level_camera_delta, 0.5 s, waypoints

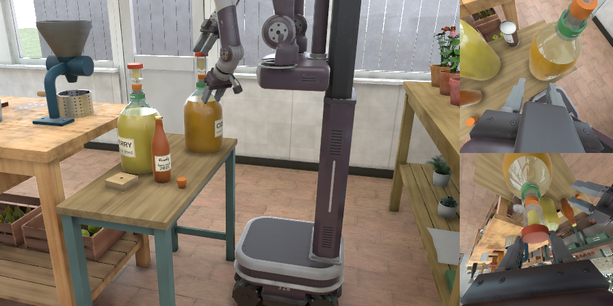R -116 158 1603, -49 80 -34, 56 -1 -83, 52. L -71 318 1464, -35 80 49, 82 0 58, 46. Base. Camera 563, 0 34 94, 100 0 0

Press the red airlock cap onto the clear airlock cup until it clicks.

R500510499500500500490 L500500500 B500500500
